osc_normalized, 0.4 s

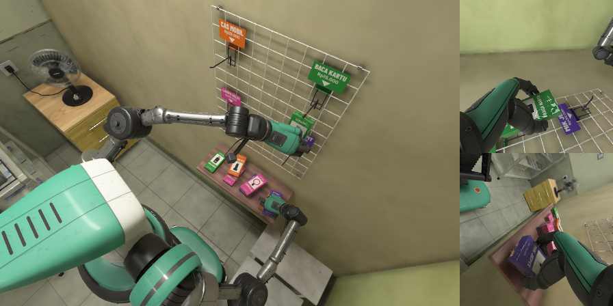R 519 -260 43, 41 12 -91, -27 96 0, 77, tips 15 1 124, 23 93 126, 6 93 126, -10 40 66, -21 39 59. L 523 -227 563, 76 2 -65, -3 100 -1, 59, tips 15 -11 124, 24 -85 126, 6 -84 126, -10 -43 56, -22 -42 51. Base. Camera 101 -342 1131, 40 34 -85, 66 -75 1

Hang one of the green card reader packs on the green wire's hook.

[0.003, 0.003, -0.004, 0.000, 0.000, 0.000, -0.59, 0.000, 0.000, 0.000, 0.000, 0.000, 0.000, 0.000, 0.000, 0.000, 0.000, 0.000, 0.000, 0.000, 0.000, 0.000, 0.144, 0.003, -0.037, 0.019, -0.219, 0.000, 0.09, -0.006, 0.000, 0.000, -0.004, 0.005, -0.006, 0.008, 0.001, 0.000, 0.000, 0.000, 0.000, 0.000, 0.000, 0.000, 0.000, 0.000, 0.000]
